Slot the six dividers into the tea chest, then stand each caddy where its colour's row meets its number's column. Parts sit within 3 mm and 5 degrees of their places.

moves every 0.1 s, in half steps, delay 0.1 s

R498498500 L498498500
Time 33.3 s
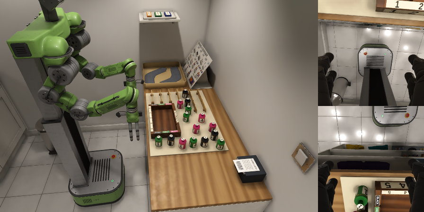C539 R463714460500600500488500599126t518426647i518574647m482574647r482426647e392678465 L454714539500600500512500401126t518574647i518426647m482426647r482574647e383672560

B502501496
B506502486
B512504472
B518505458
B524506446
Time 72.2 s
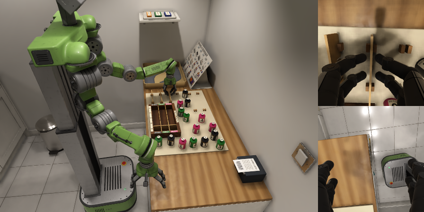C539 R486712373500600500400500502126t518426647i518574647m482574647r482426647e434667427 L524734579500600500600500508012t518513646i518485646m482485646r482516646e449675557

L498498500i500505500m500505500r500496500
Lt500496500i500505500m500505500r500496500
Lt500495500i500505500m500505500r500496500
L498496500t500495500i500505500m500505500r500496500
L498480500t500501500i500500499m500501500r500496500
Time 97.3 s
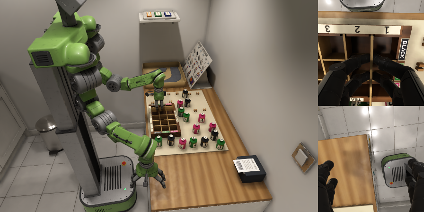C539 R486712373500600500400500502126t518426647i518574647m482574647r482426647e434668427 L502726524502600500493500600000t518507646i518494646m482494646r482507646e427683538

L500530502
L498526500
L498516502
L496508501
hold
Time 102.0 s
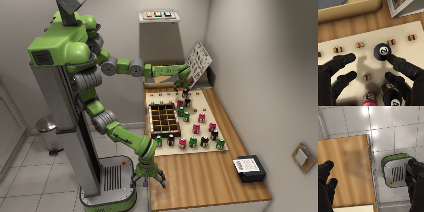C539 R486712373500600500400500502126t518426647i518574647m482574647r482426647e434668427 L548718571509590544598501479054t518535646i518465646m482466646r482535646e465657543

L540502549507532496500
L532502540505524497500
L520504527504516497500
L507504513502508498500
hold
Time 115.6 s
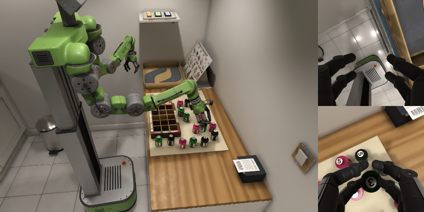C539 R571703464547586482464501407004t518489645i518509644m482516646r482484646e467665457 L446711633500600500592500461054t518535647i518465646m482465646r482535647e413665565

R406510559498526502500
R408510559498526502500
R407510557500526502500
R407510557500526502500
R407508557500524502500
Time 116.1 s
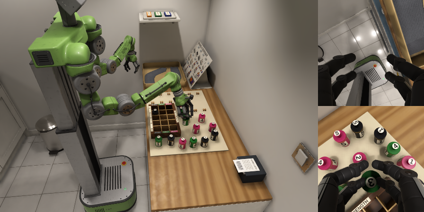C539 R544705481541586471442501419004t518489645i518509644m482516646r482484646e453670464 L446711633500600499592500461054t518535647i518465646m482465646r482535647e413665565

R408508559500520500500
R407510557500518500500
R407510557500516502500
R411510554500514502500
R429512543498512502500
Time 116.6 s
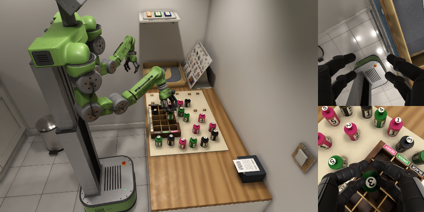C539 R522707495537586465430501429004t518489645i518509644m482516646r482484646e442672468 L446711633500600500592500461054t518535647i518465646m482465646r482535647e413665565

R451512528498508502500
R474508513
hold
hold
hold
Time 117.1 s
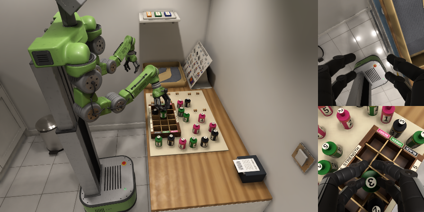C539 R511710502534586462426500433004t518489645i518509644m482516646r482484646e439671470 L446711633500600499592500461054t518535647i518465646m482465646r482535647e413665565

hold
hold
hold
R500500498
hold
hold
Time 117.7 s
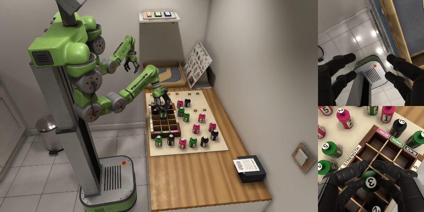C539 R511710502533586462426500433004t518489645i518509644m482516646r482484646e439671470 L446711633500600499592500461054t518535647i518465646m482465646r482535647e413665565

hold
R500502498
R500508498
R499514496
R499522496
R500528498
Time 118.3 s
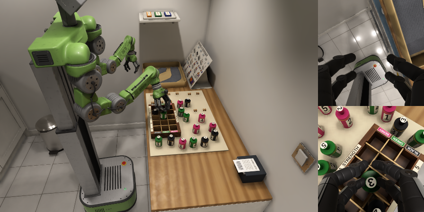C539 R511712502533586462426500433004t518489645i518509644m482516646r482484646e439672470 L446711633500600499592500461054t518535647i518465646m482465646r482535647e413665565

R498532498
R498532498
R499530496
R499522496
R498516498
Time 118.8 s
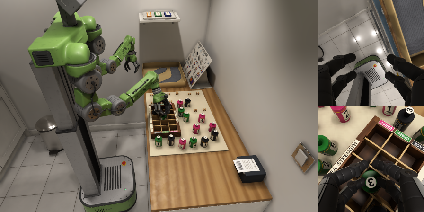C539 R511720502533586462426500433004t518489645i518509644m482516646r482484646e439676469 L446711633500600500592500461054t518535647i518465646m482465646r482535647e413665565

R498508498
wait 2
Rt500499500m500493498r500507498
R498496498t500494501i500506501m500499499r500501499
Rt500484502i500517502m500511500r500490500
Rt500479502i500524502m500518500r500483500
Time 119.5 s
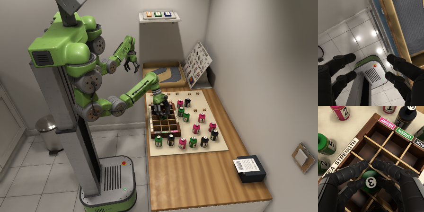C539 R511722502533586463426500433007t518487645i518510644m482516646r482483646e438677469 L446711633500600499592500461054t518535647i518465646m482465646r482535647e413665565

R499498496t500482501i500520501m500519500r500482500
R499494496m500512500r500488500
R502482498i500506500r500495500
R508472498500498500500
R535478499500492500500
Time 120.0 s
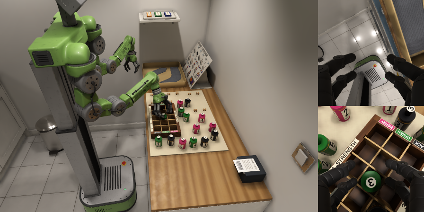C539 R512721502533586463426500433053t518465647i518534646m482535646r482465646e439676469 L446711633500600500592500461054t518535647i518465646m482465646r482535647e413665565

R564490502500484500500
R586496503502474500500
R595498504502466500500
R591498505502462498500
R582498502502460498500
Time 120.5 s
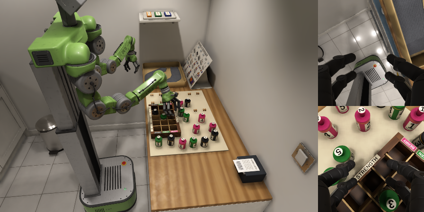C539 R527718503538587468436499423054t518465647i518535646m482535646r482465646e447674472 L446711633500600500592500461054t518535647i518465646m482465646r482535647e413665565

R574498502502460498500
R570496503502460498500
R570498503502460498500
R574498502502460500500
R582498502502460500500
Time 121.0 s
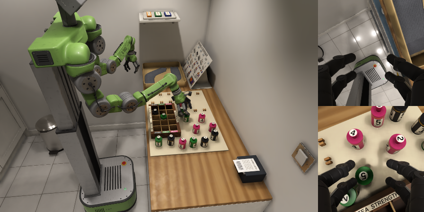C539 R550718505547587485470499405054t518465647i518535646m482535646r482465646e457672472 L446711633500600500592500461054t518535647i518465646m482465646r482535647e413665565

R590498503502460498500
R595498504502464498500
R592498502502470498500
R567500501502480498500
R537504501502490498500
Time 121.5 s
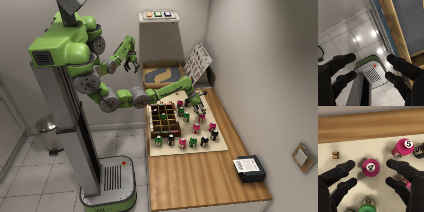C539 R574718506549587501503499400054t518465647i518535646m482535646r482465646e473663472 L446711633500600500592500461054t518535647i518465646m482465646r482535647e413665565

R513502502
R502498498502498500500
hold
hold
R495514497t500503500i500498500m500497500r500502500
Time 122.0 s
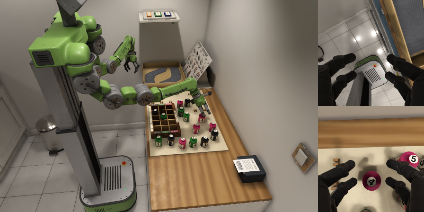C539 R580719507550587504507500400054t518465647i518535646m482535646r482465646e478660473 L446711633500600500592500461054t518535647i518465646m482465646r482535647e412665565

R493526497t500508500i500492500m500492500r500508500
R493524497t500512500i500489500m500488500r500512500
R498512498500500498500t500512500i500489500m500488500r500512500
R497506496t500512500i500489500m500488500r500512500
Rt500507500i500489500m500489500r500511500
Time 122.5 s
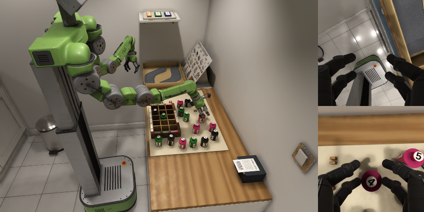C539 R579724507550587504507500400034t518476647i518526646m482525646r482475646e477662473 L446711633500600499592500461054t518535647i518465646m482465646r482535647e413665565

Rt500505500i500494500m500495500r500505500
Rt500504500i500496500m500495500r500505500
Rt500501499m500498499r500502499
Rt500504498i500494498m500493497r500507497
Rt500504498i500493498m500491497r500509497
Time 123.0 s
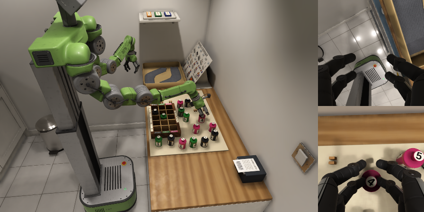C539 R579724506550586504507500400016t518485646i518517646m482517647r482483647e477662472 L446711633500600500592500461054t518535647i518465646m482465646r482535647e413665565

R498492498i500494498r500508497
R495472497500504500500
R489450496500510500500
R470434492500520500500
R448428486500530500500
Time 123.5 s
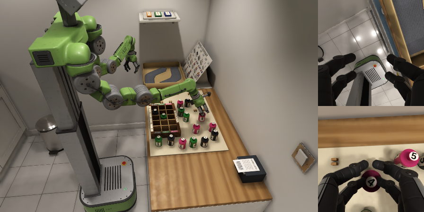C539 R578719506550586502504500400005t518489645i518510644m482516646r482484646e476661473 L446711633500600500592500461054t518535647i518465646m482465646r482535647e413665565

R435440480500536500500
R430458477500538502500
R433476479500538502500
R437484480498538502500
R439490481498540502500
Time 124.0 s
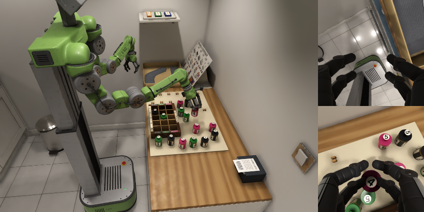C539 R563705501549586488474501404005t518489645i518510644m482516646r482484646e465665472 L446711633500600499592500461054t518535647i518465646m482465646r482535647e413665565

R442492483498540500500
R439496481498538500500
R437498480500538502500
R433498479500540502500
R426500478498538500500
